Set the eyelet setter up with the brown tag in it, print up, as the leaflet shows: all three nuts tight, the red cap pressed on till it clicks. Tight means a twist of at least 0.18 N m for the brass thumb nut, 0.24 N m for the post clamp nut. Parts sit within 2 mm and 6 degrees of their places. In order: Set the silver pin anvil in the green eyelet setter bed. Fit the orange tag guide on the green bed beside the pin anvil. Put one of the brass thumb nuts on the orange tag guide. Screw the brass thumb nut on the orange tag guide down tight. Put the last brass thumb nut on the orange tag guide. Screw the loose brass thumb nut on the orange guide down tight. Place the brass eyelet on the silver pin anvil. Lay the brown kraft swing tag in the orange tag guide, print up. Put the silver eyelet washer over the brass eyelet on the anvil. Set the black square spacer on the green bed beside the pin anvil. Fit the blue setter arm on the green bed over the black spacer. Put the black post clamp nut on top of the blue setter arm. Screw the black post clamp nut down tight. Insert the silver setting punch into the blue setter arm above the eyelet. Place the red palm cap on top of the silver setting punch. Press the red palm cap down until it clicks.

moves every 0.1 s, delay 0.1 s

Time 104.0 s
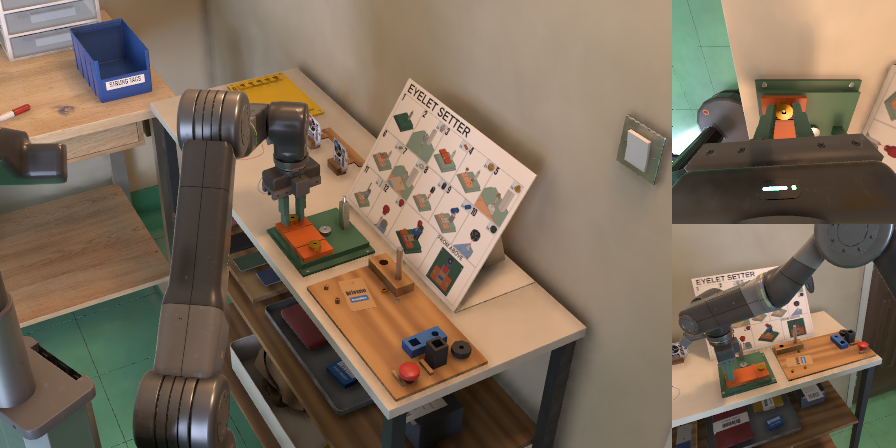C536 R477774627500600500588500547024e453671549

R500498499500521500500
hold
hold
hold
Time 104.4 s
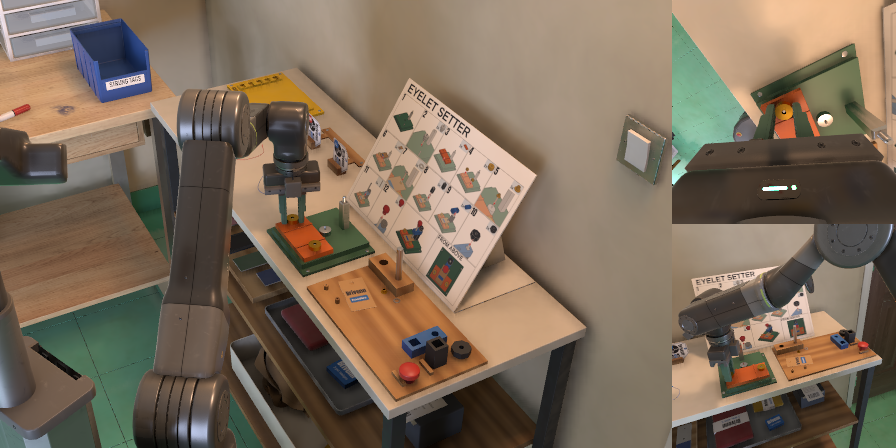C536 R477774627500600500599500514024e453671549

R500498499501501500510
R500498499501501500509
R500498499500499500500
R500498499500495500500
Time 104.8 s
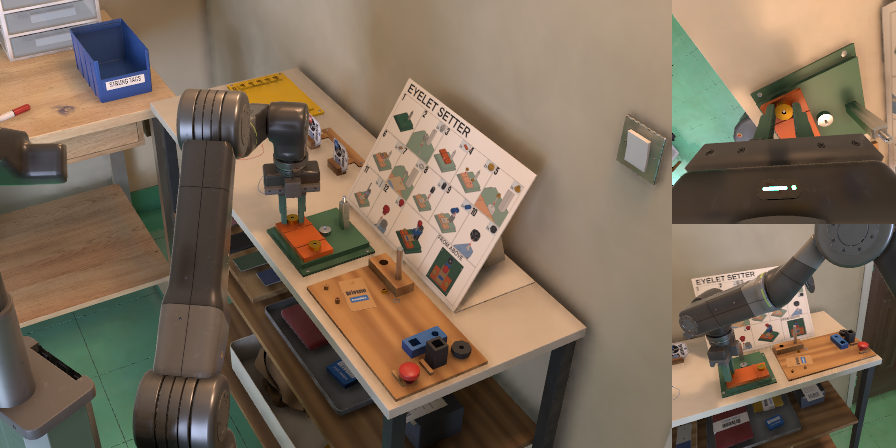C536 R477774627500600500599500513024e453671549

R500498499500483500500
R500499498500470500500
R500500498500458500500
R500500498500449500500
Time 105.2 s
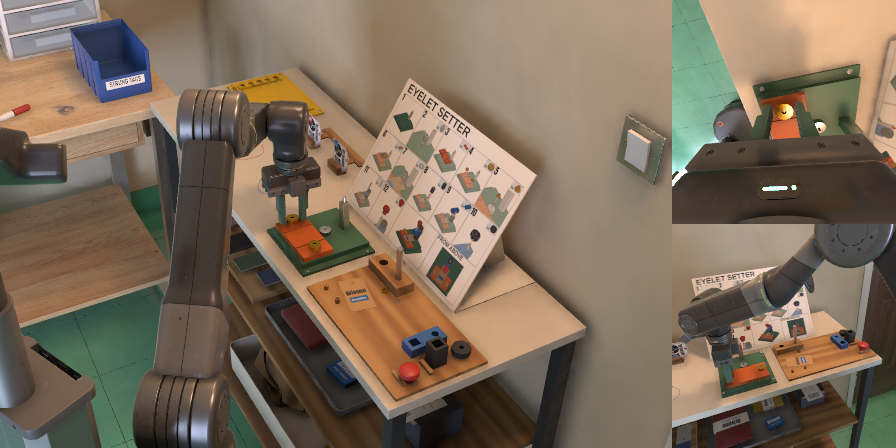C536 R477774627500600500589500545033e453671549

R500499499501446500500
R500499499501445500500
R501499499500445500500
R501499499500445500500
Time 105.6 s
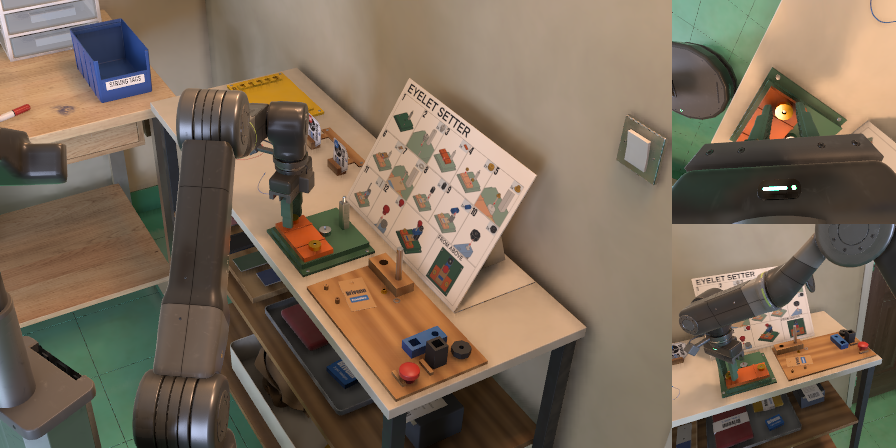C536 R477774627500600501527499596033e453671549

R500499499500445500500
R500499498500445500500
R500499498500445500500
R500499499500446500500
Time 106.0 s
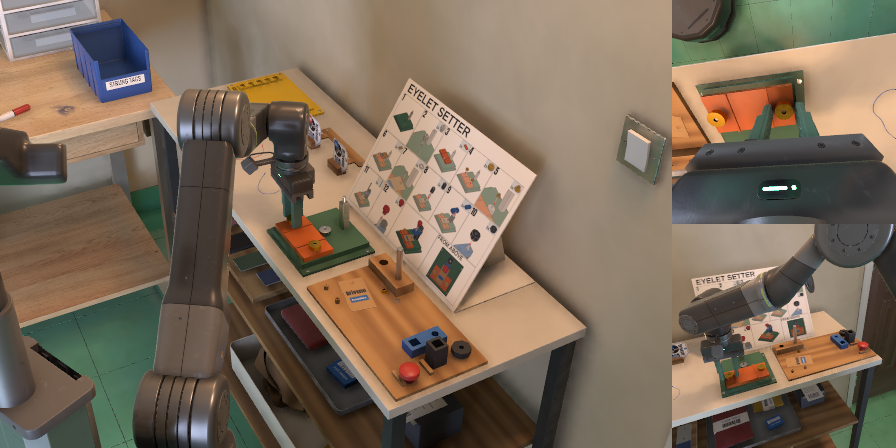C536 R477774627499600500447500585033e453671549

R500499499501446499500
R500499499501445499500
R500498499500445500500
R500499499500445500500
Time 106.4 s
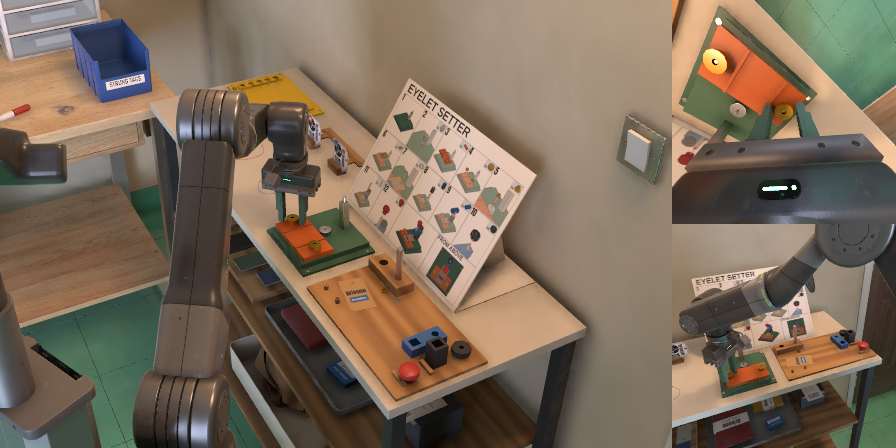C536 R477774627500600501402500518033e453671549

R500499498500445500500
R500499498500445500500
R500499499500445500500
R501499499501445499500
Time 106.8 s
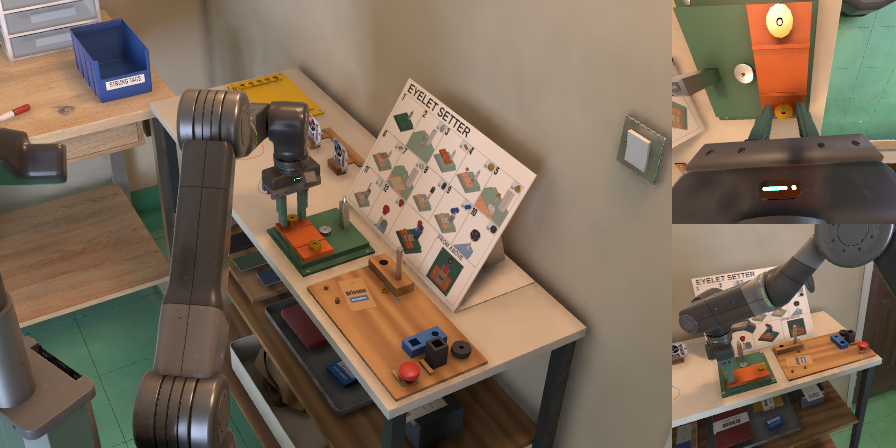C536 R477774627499600500421500439033e453671549

R500499499501445499500
R500499499500445500500
R500499499500445500500
R501499499500445500500
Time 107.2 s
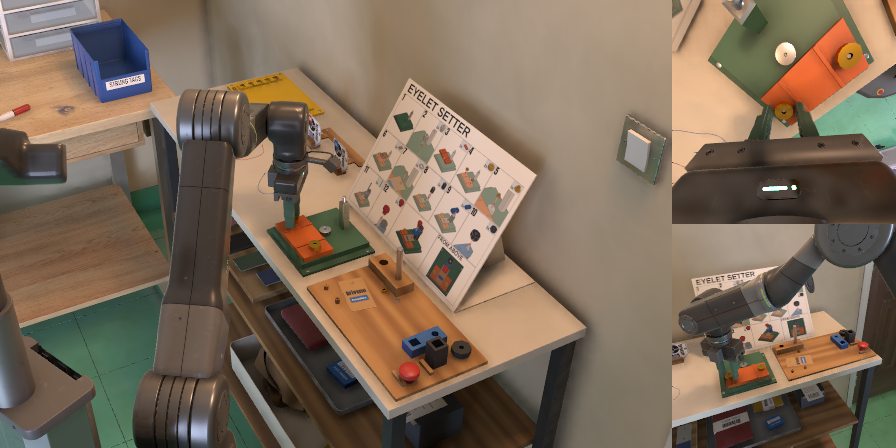C536 R477774627500600500492500400033e453671549

R500498498500445500500
R500499498501447500479
R500499499501454500500
R500499499500464500500
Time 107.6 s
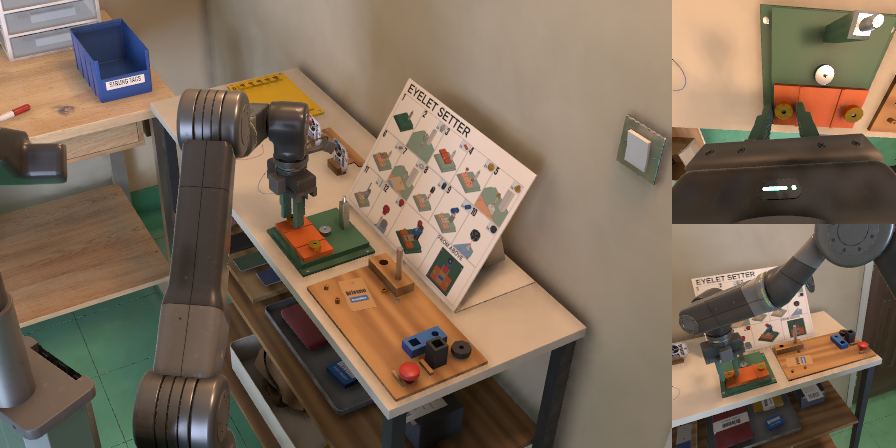C536 R477774627500600500567501426033e453671549

R500499499500481500500
R500499499500497500500
R500499499500513500500
R500499499500527500500
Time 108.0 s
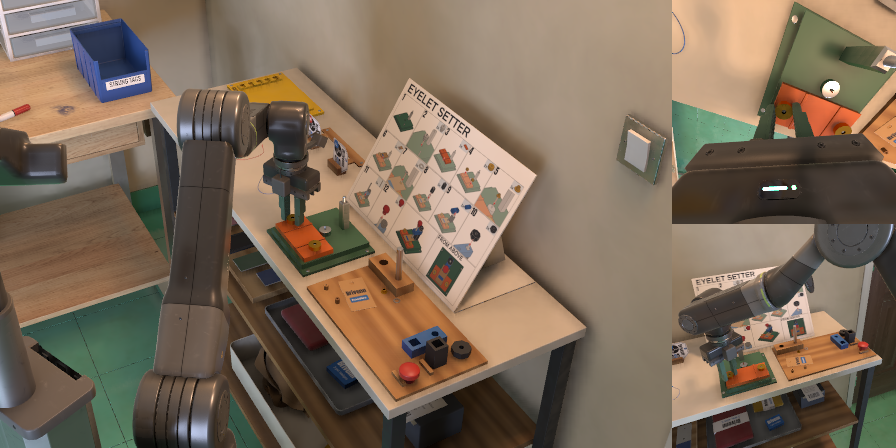C536 R477774627500600500581500441024e453671549

R500499499500540500500
R500499499500550500500
R500499499500554500500
R500499499500555500500
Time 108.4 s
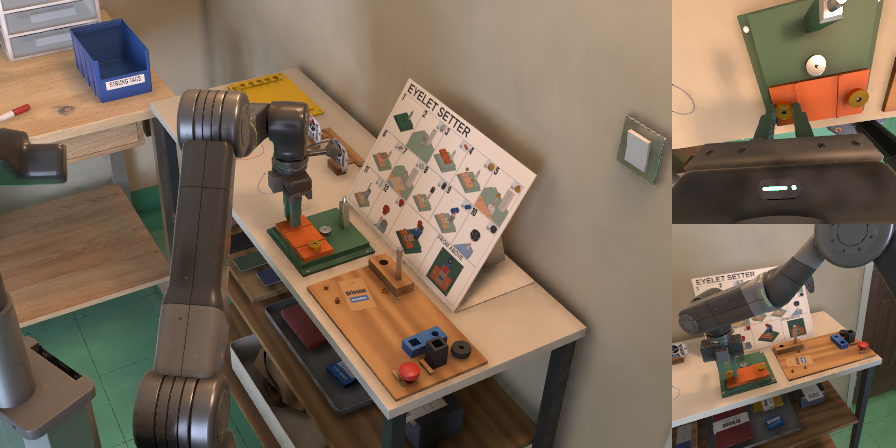C536 R477774627500600500529500404024e453671549

R500499499500555500500
R500499499500555500500
R500499499500555500500
R500499499500555500500
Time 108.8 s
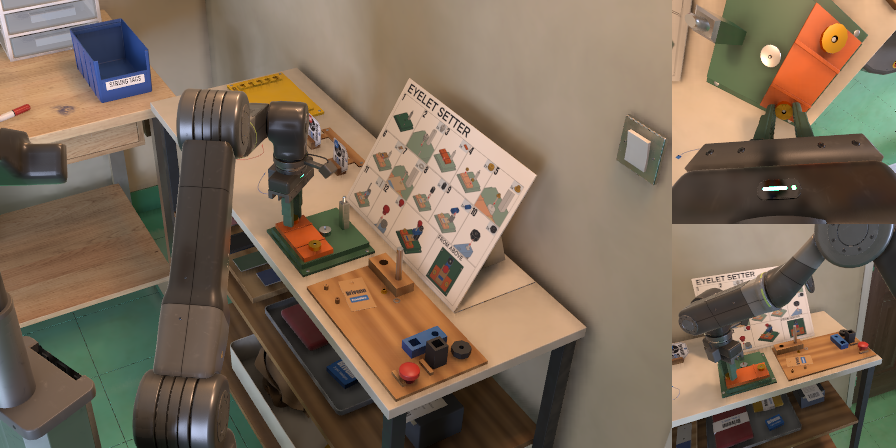C536 R477774627500600500448500414024e453671549

R500499499500555500500
R500499499500555501500
R500499499500555501500
R500499498500555500500
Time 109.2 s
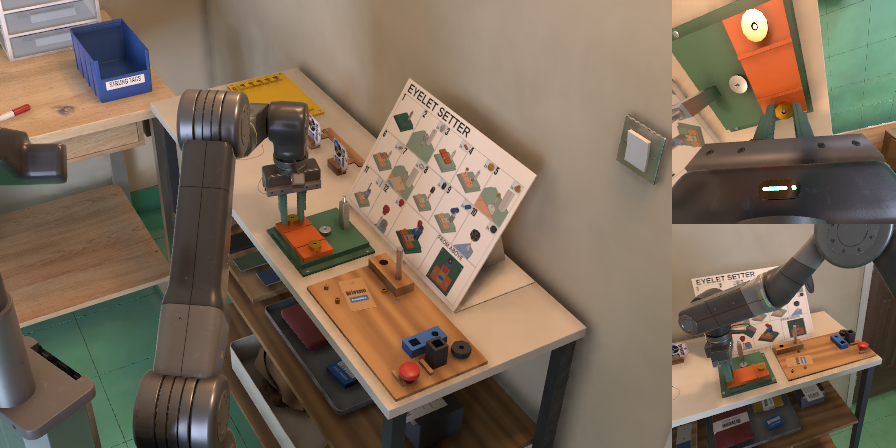C536 R477774627500600500402500481024e453671549

R500499498500555500500
R500499498500555500500
R500498498500555500500
R500498498500555500500
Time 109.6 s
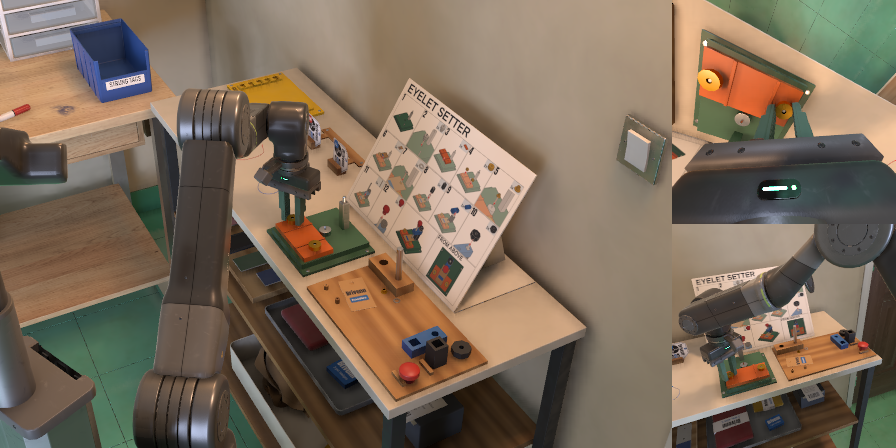C536 R477774627500600500420500560023e453671549

R500498498500555500500
R500498498500555500500
R500498499500555501500
R500498499500555501500
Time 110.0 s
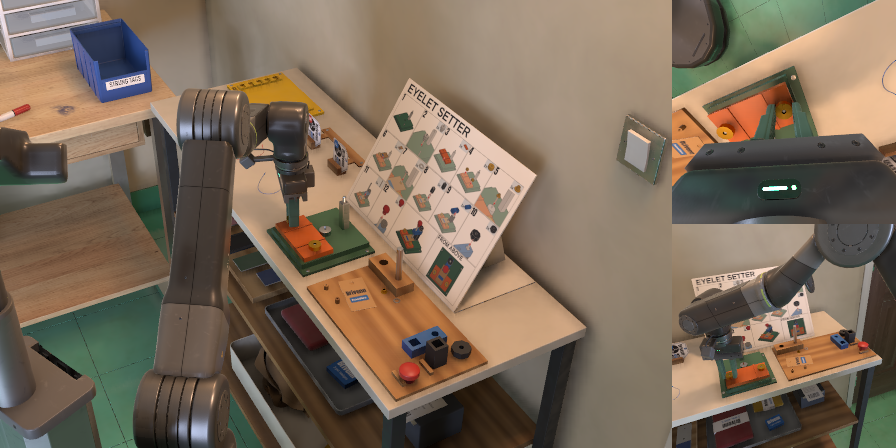C536 R477774627500600500491500600023e453671549

R500498499500555500500
R500498499500553500500
R500498499500544500500
R500498499500534500500
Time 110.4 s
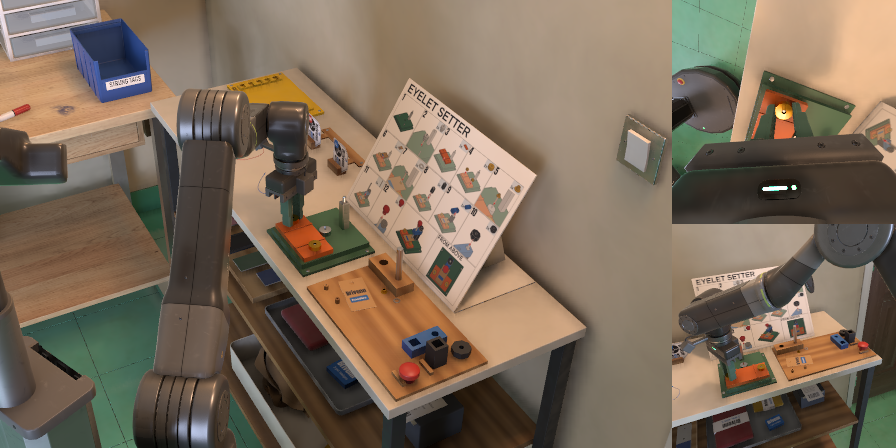C536 R477774627500600500565500576023e453671549

R500498499501520500500
hold
hold
hold
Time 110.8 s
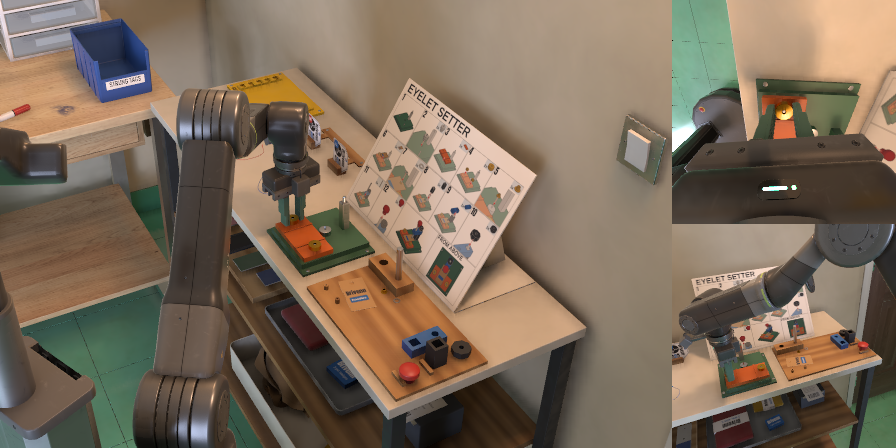C536 R477774627500600501581500559025e453671549

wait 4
R501498498500513500500
R501498498500523500500
R500498499500517500500
R500498499
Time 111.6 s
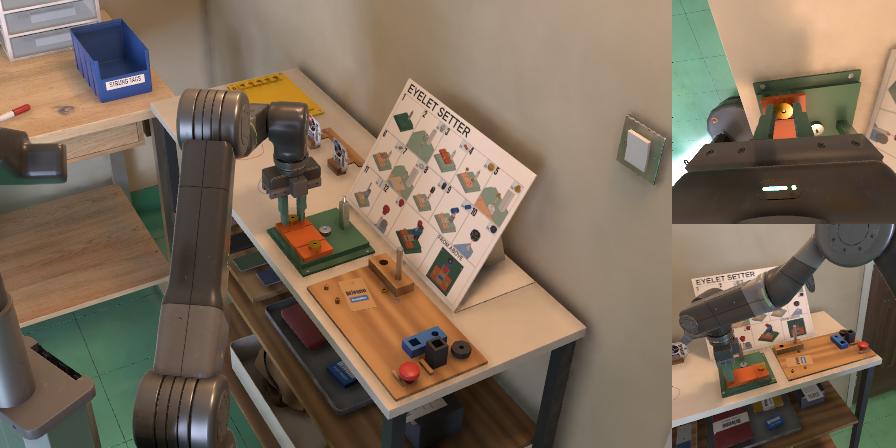C536 R477774627500600500591500542025e453671549

hold
hold
R500498499500513500500
R500498499500523500500
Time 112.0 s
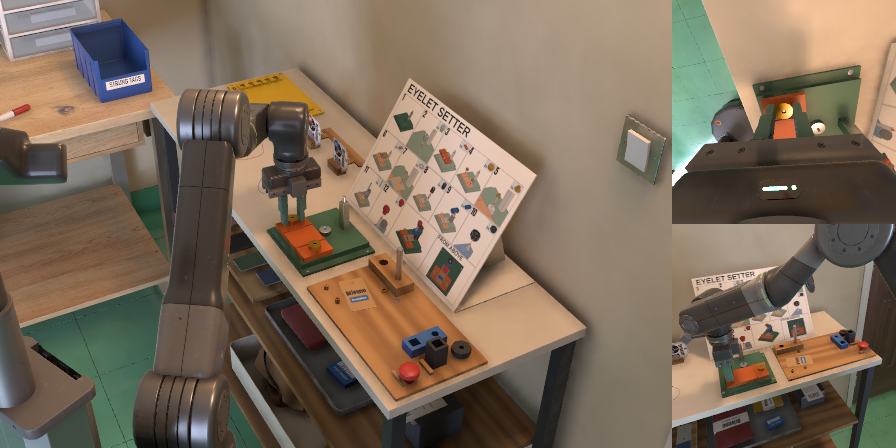C536 R477774627500600500593500538025e453671549

R500498499500516500500
R500499499501506500500
hold
hold
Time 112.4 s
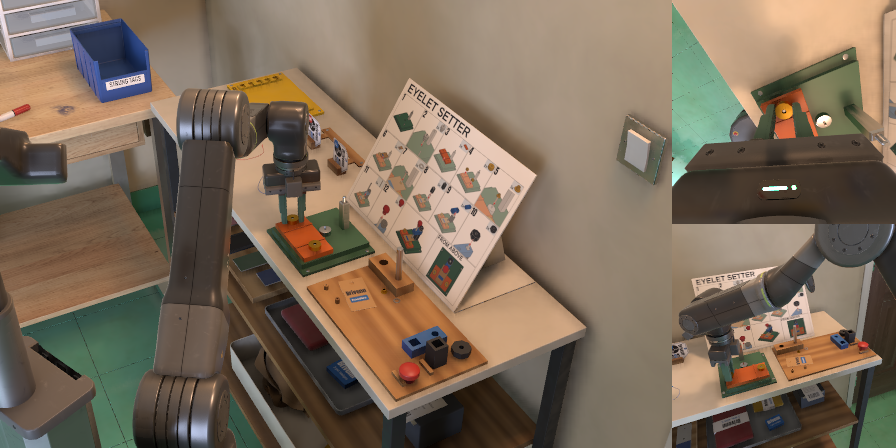C536 R477774627500600501598500518024e453671549

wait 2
R500499499500500500510
R500499499500501500500
R500499499500499500500
R500499498500493500500
R500499498500477500500
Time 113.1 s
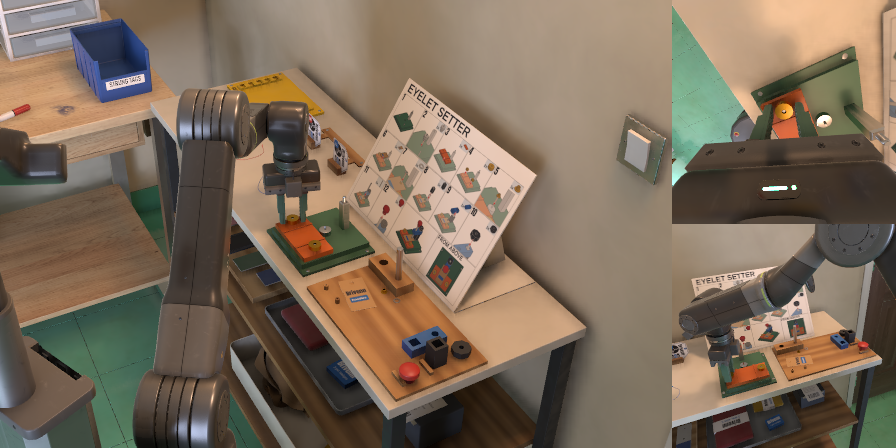C536 R477774627500600500598500518034e453671549

R501498499500460500500
R501499499500451500500
R500499499500447500500
R500499499500445500500
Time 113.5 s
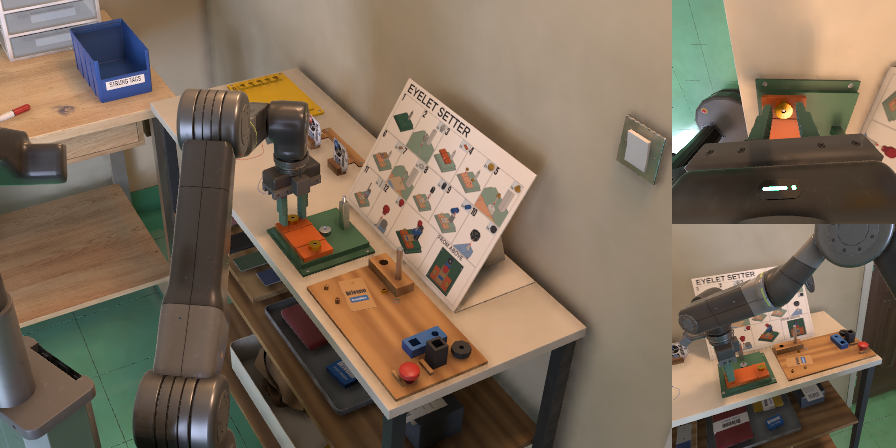C536 R477774627500600500576500565034e453671549

R500499499501445500500
R500499498501445500500
R500499498500445500500
R500499499500445500500
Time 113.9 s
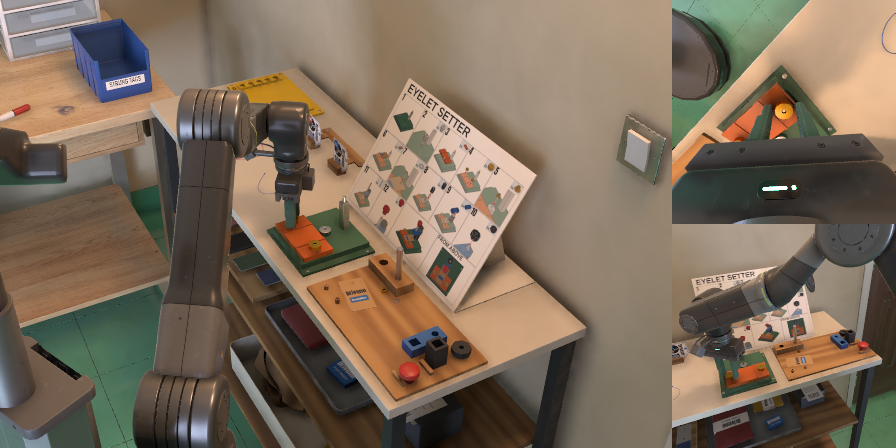C536 R477774627500600501503499600034e453671549

R500499499500446500479
R500499499500448499500
R500499499500454499500
R500499499500474500500
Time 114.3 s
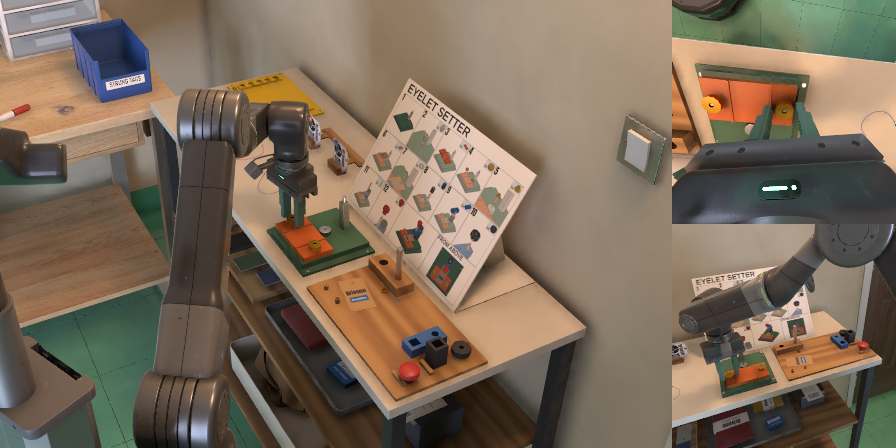C536 R477774627500600500429500571034e453671549

R501499499500495501500
R501499498500515500500
R500499498500528500500
R500498498500521500500
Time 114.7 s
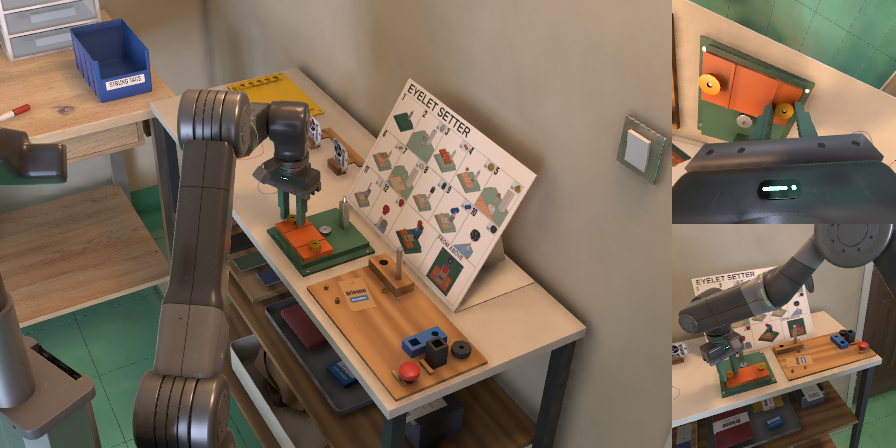C536 R477774627500600500421500561024e453671549

hold
hold
hold
hold
R501499499501513500500
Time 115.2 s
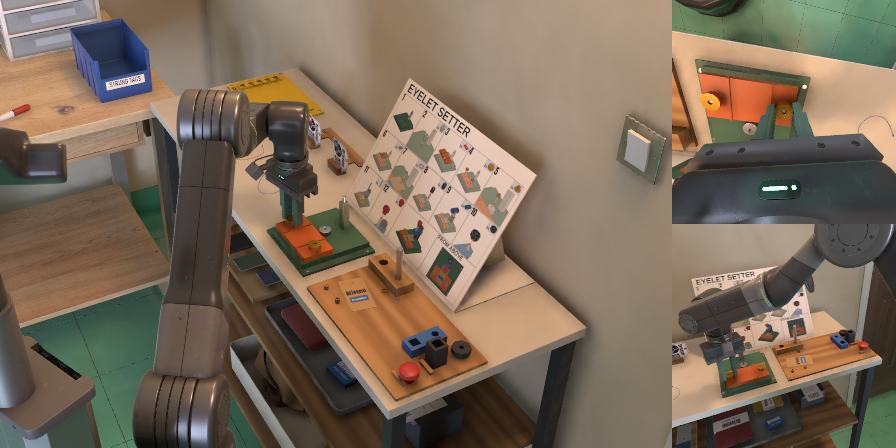C536 R477774627499600500433500574024e453671549

R501499499500523500500
R500499498500518500500
hold
hold
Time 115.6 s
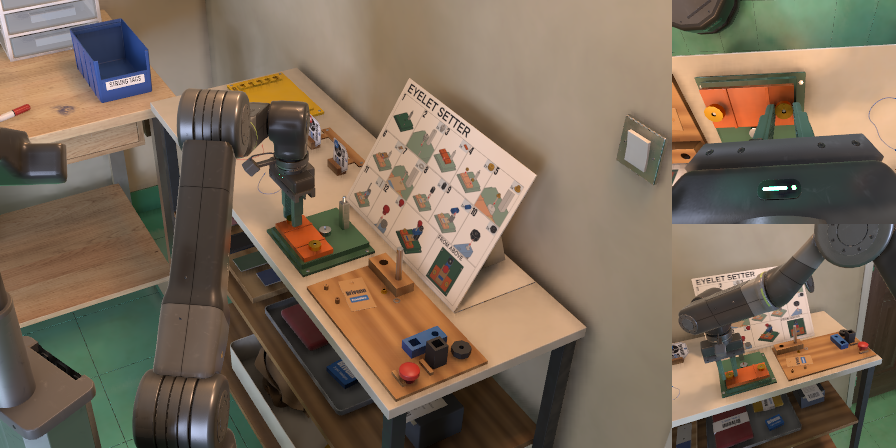C536 R477774627500600500450499587025e453671549

R500499498500512500500
R500499498500523500500
R501499499500517500500
hold
